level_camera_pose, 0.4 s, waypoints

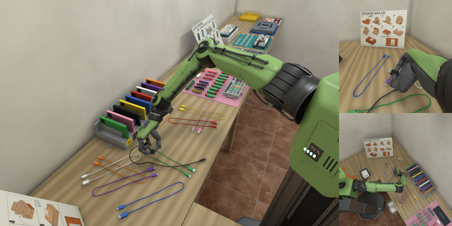R -90 697 596, 24 82 -53, -87 -6 -48, 5, tips 19 32 107, 18 59 108, 6 45 63, -10 43 56. Base. Camera 789, -2 63 78, 100 2 0
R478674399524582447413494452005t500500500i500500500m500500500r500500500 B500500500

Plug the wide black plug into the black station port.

R471682397499594467402492480000t501517491i504483489
